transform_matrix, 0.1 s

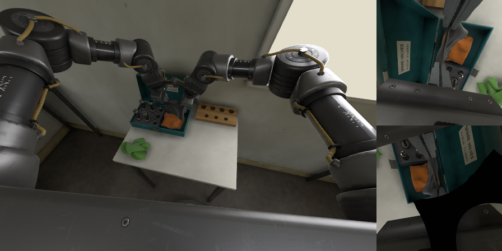R 626 76 183, 37 32 -87, 93 -15 34, 3. L 640 171 181, 33 -8 -94, -93 14 -33, 3. Base. Head 5 55. Camera 122 6 693, 57 5 -82, 9 -100 0
right matrix: 0.019 0.929 0.371 0.626 0.935 -0.148 0.323 0.076 0.354 0.340 -0.871 0.183; gripper: 0.003
left matrix: -0.163 -0.931 0.326 0.640 -0.986 0.145 -0.079 0.171 0.026 -0.335 -0.942 0.181; gripper: 0.003
base: 0.000 0.000 0.000
head: 0.086 0.959

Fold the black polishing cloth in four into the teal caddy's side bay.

right matrix: -0.011 0.922 0.386 0.636 0.936 -0.126 0.329 0.082 0.352 0.365 -0.862 0.173; gripper: 0.000
left matrix: -0.144 -0.927 0.347 0.648 -0.989 0.125 -0.077 0.178 0.028 -0.355 -0.934 0.172; gripper: 0.000
head: 0.087 0.959
